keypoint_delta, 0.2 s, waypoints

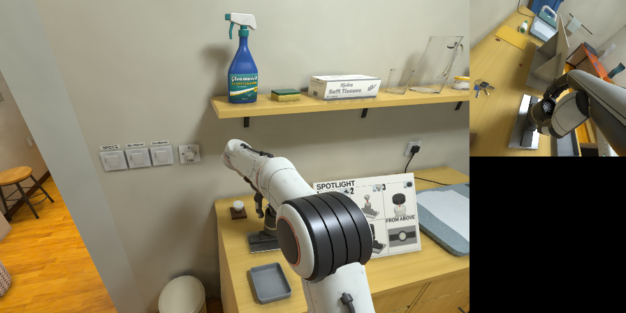R 142 576 606, 0 100 1, 99 0 -12, 61, tips 21 25 177, 34 108 178, 9 108 178, -14 57 94, -31 56 85. Base. Camera 1599, 0 48 88, 100 0 0

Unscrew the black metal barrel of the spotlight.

R501500501523500486478499509t500507499i500494500m500494500r500500500l501500500 B500500500
